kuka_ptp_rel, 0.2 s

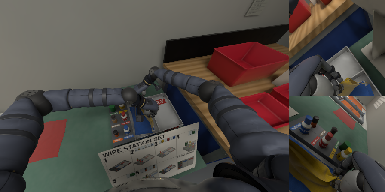R joints 70 20 -86 58 112 -63 -73, 582 -41 110, 0 0 -100, -17 99 0, 0, tips 16 38 124, 22 52 126, 4 52 126, -13 47 122, -28 49 110. L joints 77 20 -98 106 69 -45 10, 414 -89 160, 0 0 -100, -17 99 0, 0, tips 15 -37 123, 21 -52 125, 4 -52 125, -12 -47 121, -27 -49 109. Torso joints 801. Base. Head -8 50. Camera 127 -10 688, 64 -9 -77, -14 -99 0

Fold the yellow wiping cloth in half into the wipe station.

R: PTP_REL {A1 -1.01, A2 -0.81, A3 0.13, A4 -1.30, A5 -0.33, A6 0.46, A7 -0.88}
R: GRIP(0.3)
L: PTP_REL {A1 -0.86, A2 0.08, A3 -0.45, A4 -0.52, A5 -0.71, A6 0.65, A7 -0.38}
